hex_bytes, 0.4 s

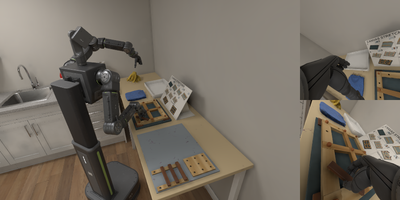R -139 803 1150, 0 100 -1, 49 1 87, 16, tips 12 24 104, 20 52 106, 5 53 105, -8 36 47, -18 35 43. L -141 405 1406, 0 100 0, -51 0 -86, 81, tips 13 10 103, 18 -89 104, 3 -90 105, -11 -90 102, -24 -88 86. Base. Camera 1682, -4 48 88, 100 8 0

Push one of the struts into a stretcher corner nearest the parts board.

803800859800800800FEE80E8737D97F77BF7E37FB7CA7EB800800800800800800800800800800800800000800800800800800800800800800800800800800800800800800800
